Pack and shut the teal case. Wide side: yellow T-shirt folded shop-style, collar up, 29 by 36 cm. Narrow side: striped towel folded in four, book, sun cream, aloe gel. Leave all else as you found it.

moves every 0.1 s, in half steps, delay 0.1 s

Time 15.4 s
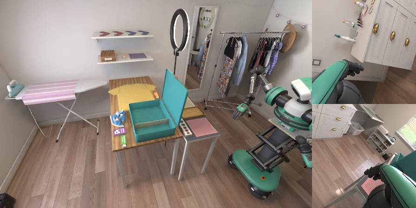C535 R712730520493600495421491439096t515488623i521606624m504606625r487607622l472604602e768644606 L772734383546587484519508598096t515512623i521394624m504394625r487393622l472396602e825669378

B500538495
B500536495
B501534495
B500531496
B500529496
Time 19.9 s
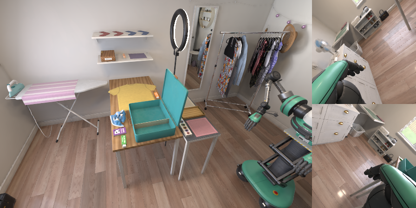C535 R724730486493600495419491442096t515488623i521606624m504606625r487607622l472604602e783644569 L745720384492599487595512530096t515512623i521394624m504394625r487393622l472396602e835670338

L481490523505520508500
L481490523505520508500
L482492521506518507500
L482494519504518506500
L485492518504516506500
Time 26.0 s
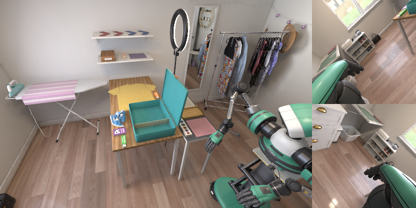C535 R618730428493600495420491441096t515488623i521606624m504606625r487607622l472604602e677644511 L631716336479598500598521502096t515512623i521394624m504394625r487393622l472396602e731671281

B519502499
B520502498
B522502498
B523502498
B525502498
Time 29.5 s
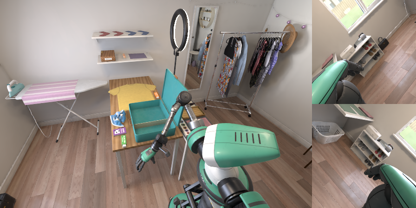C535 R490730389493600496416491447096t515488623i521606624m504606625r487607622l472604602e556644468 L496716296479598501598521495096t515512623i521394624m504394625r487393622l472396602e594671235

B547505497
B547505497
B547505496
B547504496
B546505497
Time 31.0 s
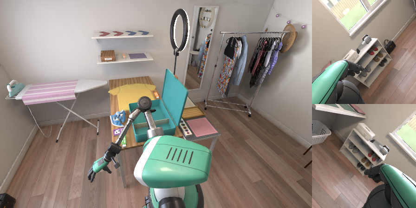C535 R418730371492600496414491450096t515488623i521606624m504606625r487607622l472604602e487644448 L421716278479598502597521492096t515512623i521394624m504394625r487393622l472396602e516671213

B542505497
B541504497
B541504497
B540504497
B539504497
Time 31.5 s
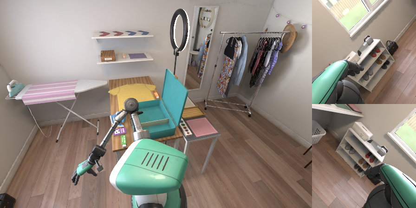C535 R396730367492600496413491452096t515488623i521606624m504606625r487607622l472604602e466644442 L398716274479598502597521490096t515512623i521394624m504394625r487393622l472396602e492671207

B538504497
B538504497
B537504497
B536504498
B534504498
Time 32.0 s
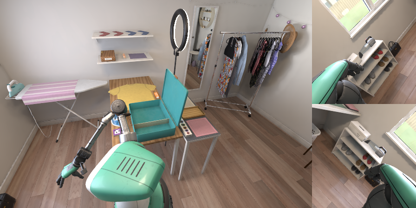C535 R376730363492600496412491453096t515488623i521606624m504606625r487607622l472604602e447644437 L377716269480598502597521489096t515512623i521394624m504394625r487393622l472396602e470671202

B533503498
B532503497
B532503497
B531503498
B529503498
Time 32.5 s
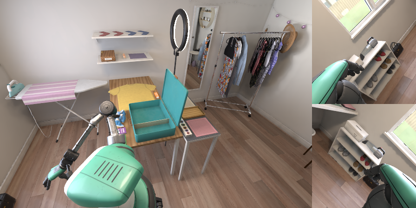C535 R359730359492600496412491453096t515488623i521606624m504606625r487607622l472604602e430644433 L359716266479598503597521488096t515512623i521394624m504394625r487393622l472396602e451671198

B528503498
B527503498
B525503498
B524502498
B523502498
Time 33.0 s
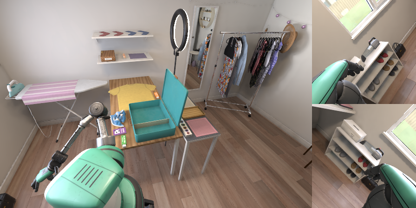C535 R345730356492600496412491454096t515488623i521606624m504606625r487607622l472604602e416644430 L344716263480598503597521488096t515512623i521394624m504394625r487393622l472396602e435671194

B522502499
B520502499
B519502499
B517502498
B516502498
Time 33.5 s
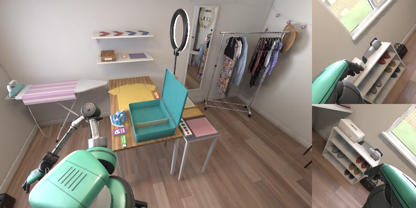C535 R334730355492600496411491454096t515488623i521606624m504606625r487607622l472604602e405644428 L332716261480598503597521487096t515512623i521394624m504394625r487393622l472396602e423671192

B515502499
B513501499
B511501499
B510501499
B509501500
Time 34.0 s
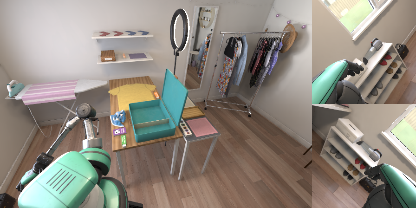C535 R327730353492600496411491455096t515488623i521606624m504606625r487607622l472604602e398644426 L325716260480598503597521487096t515512623i521394624m504394625r487393622l472396602e415671190

B508501500
B506501500
B504500499
B503500499
hold
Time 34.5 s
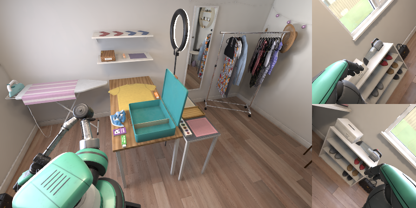C535 R323730353492600496411492455096t515488623i521606624m504606625r487607622l472604602e395644425 L321716260480598503597521486096t515512623i521394624m504394625r487393622l472396602e411671189

hold
hold
hold
B502501496
B504502491
B507504485
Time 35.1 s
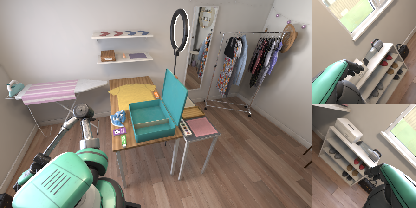C535 R323730353492600496411491455096t515488623i521606624m504606625r487607622l472604602e395644425 L321716260479598503597521486096t515512623i521394624m504394625r487393622l472396602e410671189

B510506480
B512507475
B515508470
B517509465
B520510459
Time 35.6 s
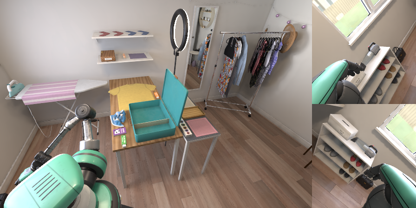C535 R321730358492600497408491463096t515488623i521606624m504606625r487607622l472604602e398644424 L312716266480598505595521478096t515512623i521394624m504394625r487393622l472396602e394671188

B522511454
B524512450
B526514446
B529515441
B531515437
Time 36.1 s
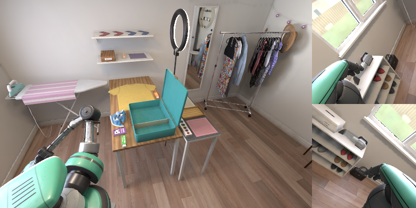C535 R319730370491600498402491480096t515488623i521606624m504606625r487607622l472604602e407644422 L293716281481598508590521461096t515512623i521394624m504394625r487393622l472396602e360671190

B532516434
B534517431
B536517427
B537518425
B538518422
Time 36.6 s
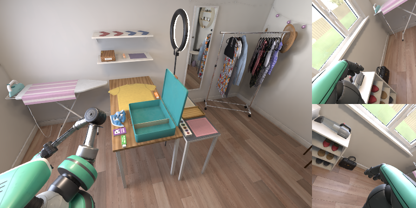C535 R319730388491600501401491506096t515488623i521606624m504606625r487607622l472604602e417644415 L271716308484598513577521440096t515512623i521394624m504394625r487393622l472396602e313671203

B539519420
B540519418
B541520417
B542520416
B542520415
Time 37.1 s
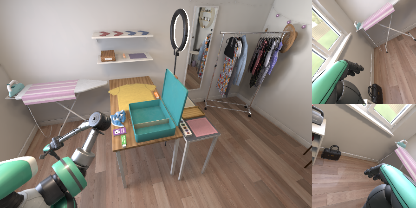C535 R325730408492600503407491536096t515488623i521606624m504606625r487607622l472604602e427644404 L255716347489598517555521419096t515512623i521394624m504394625r487393622l472396602e263671234

B542519415
B542520415
B541520415
B541520415
B541519417
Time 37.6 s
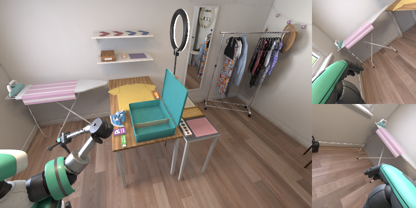C535 R338730426493600506423491564096t515488623i521606624m504606625r487607622l472604602e433644390 L252716391495598520526521406096t515512623i521394624m504394625r487393622l472396602e223671281

B540519418
B539519420
B538519422
B537518425
B536517427
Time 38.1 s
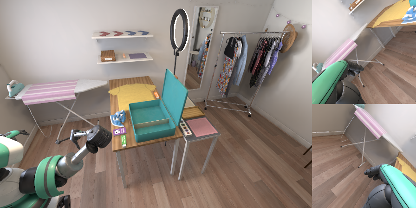C535 R355730439496600507447491584096t515488623i521606624m504606625r487607622l472604602e434644375 L262716431501598521496521402096t515512623i521394624m504394625r487393622l472396602e201671336

B534516430
B532516434
B530516438
B529515442
B527513446
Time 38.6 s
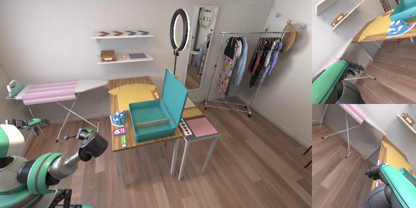C535 R372730445498600508470491595096t515488623i521606624m504606625r487607622l472604602e432644363 L281716462506598520471520407096t515512623i521394624m504394625r487393622l472396602e197671385

B524512450
B522511454
B520510459
B517509464
B514508470
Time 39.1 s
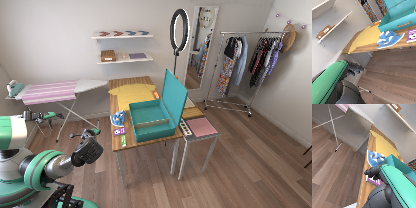C535 R385730447499600509488491599096t515488623i521606624m504606625r487607622l472604602e429644355 L298716480510598518454521414096t515512623i521394624m504394625r487393622l472396602e201671420

B512507475
B509506480
B507504485
B504502491
hold
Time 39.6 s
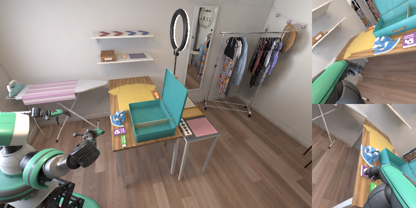C535 R391730446500600509497491600096t515488623i521606624m504606625r487607622l472604602e426644351 L307716488511598517446521418096t515512623i521394624m504394625r487393622l472396602e206671437

hold
hold
hold
hold
hold
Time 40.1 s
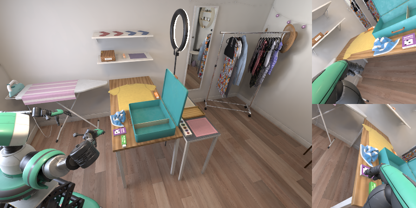C535 R391730446500600509498491600096t515488623i521606624m504606625r487607622l472604602e426644351 L308716488512598517446521418096t515512623i521394624m504394625r487393622l472396602e206671438

hold
hold
R505498504 L495502496500506500500
R510496508 L489504494500514500500
R513494511502502501500 L486504493501518498500
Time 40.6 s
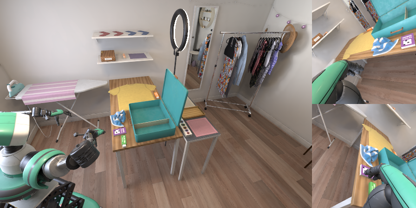C535 R392730447500600509498491600096t515488623i521606624m504606625r487607622l472604602e426643351 L307717487512598517443521420096t515512623i521394624m504394625r487393622l472396602e206672437

R514494514 L485504490501520498500
R516494514503502499500 L483506487501524498500
R518494515 L481506489500526500500
R520492516502502501500 L479508488500526500500
R519492518502502501500 L477508487500528500500
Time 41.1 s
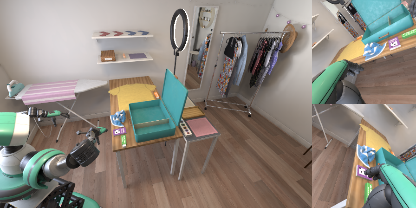C535 R397728451500599510499490599096t515488623i521606624m504606625r487607622l472604602e426643352 L303718485516598514428521434096t515512623i521394624m504394625r487393622l472396602e199679430

R521492518502502501500 L477508487501530498500
R521492518503502499500 L477508487501532498500
R523492519503502499500 L475508486500532500500
R522492521502502501500 L476508485500532500500
R522492521502502501500 L476510485501532498500
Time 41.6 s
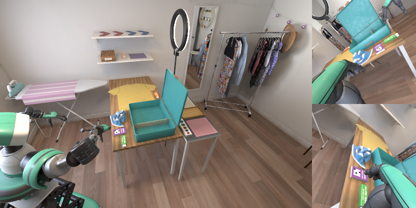C535 R402726456501599512501488599096t515488623i521606624m504606625r487607622l472604602e425642354 L297721481521597509412523458096t515512623i521394624m504394625r487393622l472396602e195685422

R525492520503502499500e496494511 L475510486501534498500
R525492520503504499500e496494511 L475508486500534500500
R522490521e498498510 L478508485500534500500
R522490521504502501500e499500508 L478510485500532500500
R523492519504502501500 L477508487501532498500
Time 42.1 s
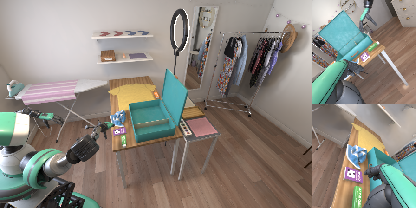C535 R409724462501599514504486599096t515488623i521606624m504606625r487607622l472604602e424641357 L290723476524597502404524487096t515512623i521394624m504394625r487393622l472396602e193688419

R522492517 L479506488501530498500
R521492518503502499500 L480508486500528500500
R519492518 L481508487500528500500
R518494515502502501500 L483508489500526500500
R518492515 L482508491500524500500
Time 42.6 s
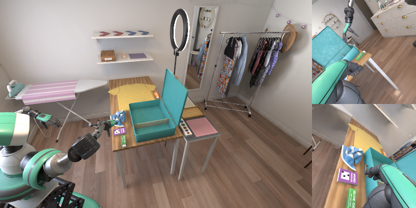C535 R414722467501599516505484599096t515488623i521606624m504606625r487607622l472604602e424641360 L285725472525597496404525514096t515512623i521394624m504394625r487393622l472396602e194688420

R515494512503502499500 L485506490500522500500
R513496511503502499500 L486504491500520500500
R511496511 L488504493500516500500
hold
R502498501
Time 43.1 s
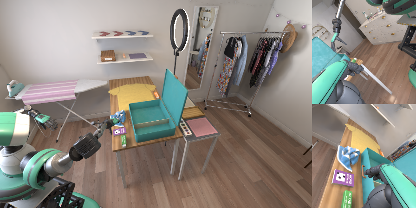C535 R418721470501598517507483598096t515488623i521606624m504606625r487607622l472604602e425642362 L281727470525597492409526531096t515512623i521394624m504394625r487393622l472396602e194687422

L500498500500500500500
hold
R500500500
Re521526491 L500500500
Re539556480
Re542570479
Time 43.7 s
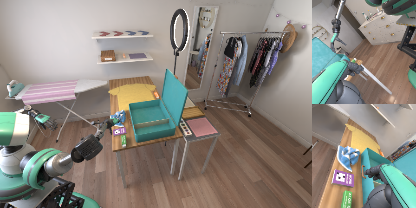C535 R418721470501599517507483598096t515488623i521606624m504606625r487607622l472604602e427644361 L281727470525597492409526531096t515512623i521394624m504394625r487393622l472396602e194686422

R501500498e537572482 L501500498
Re531568486
Re524564492
Re518554492
R500500500e513550499
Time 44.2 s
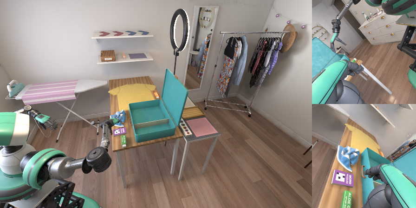C535 R418721470501599517507483598096t515488623i521606624m504606625r487607622l472604602e436663357 L281727470525597492409526531096t515512623i521394624m504394625r487393622l472396602e194686422

Re511546498
Re509540499
Re507534498
Re505526498
Re504526500
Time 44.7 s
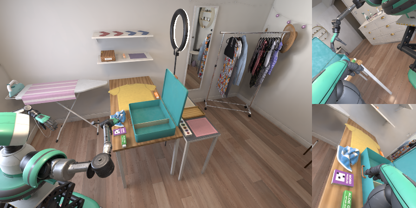C535 R418721470501599517507483598096t515488623i521606624m504606625r487607622l472604602e439674356 L281727470525597492409526531096t515512623i521394624m504394625r487393622l472396602e194687422

Re504528501 Le500500500
Re500524500
hold
hold
R497496501502500501500
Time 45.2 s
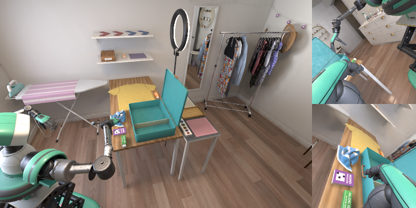C535 R419721470502599517507483598096t515488623i521606624m504606625r487607622l472604602e439680356 L281727470524597492409526531096t515512623i521394624m504394625r487393622l472396602e194687422

hold
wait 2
R503498499
R507498498
R513498494499502497500
R522496493499506497500
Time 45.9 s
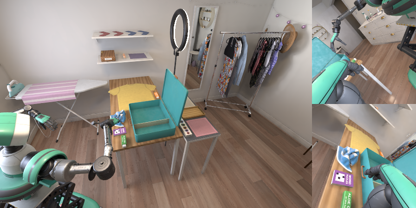C535 R419721470501598518507482598096t515488623i521606624m504606625r487607622l472604602e439680356 L281727470525597492409526531096t515512623i521394624m504394625r487393622l472396602e194687422

R529494490500508496500
R538492484500508496500
R545492483500510496500e499498478
R551492478500512494500e500496477
R556492476500514494500e497496473 Le500494500
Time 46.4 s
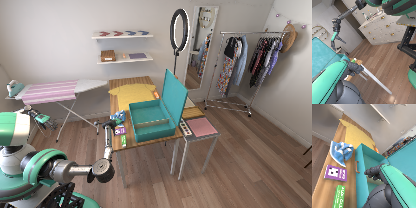C535 R428720467506598517513483598096t515488623i521606624m504606625r487607622l472604602e439681352 L281727470525597492409526531096t515512623i521394624m504394625r487393622l472396602e194687422

R560496471500516496500e498504471
R561494469499516497500e496510471
R559496467499516497500 Le500506500
R558500466501516498500
R553504466500516500500
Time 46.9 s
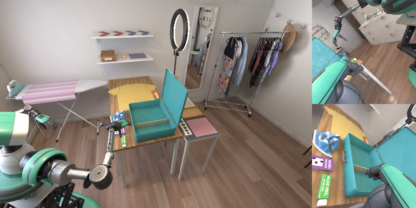C535 R444718459512598515527482595096t515488623i521606624m504606625r487607622l472604602e438682344 L281727470525597492409526531096t515512623i521394624m504394625r487393622l472396602e194686422

R548504469499516502500
R541512470500514504500e494518476
R532516476502512505500e495520479
R523520483502510507500e496552492 Le500504500
R512522492501508509500e495564502
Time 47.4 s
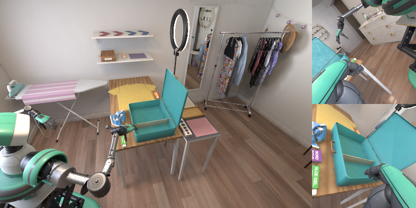C535 R456721450511598514540482590096t515488623i521606624m504606625r487607622l472604602e437687337 L281727470524597492409526531096t515512623i521394624m504394625r487393622l472396602e194687422

R501526503502506511500e496570511
R485538518501502513500e497576526
R468542533501496513500e497578542
R459528547502492511500e498562546
R457518546501492509500e498542544
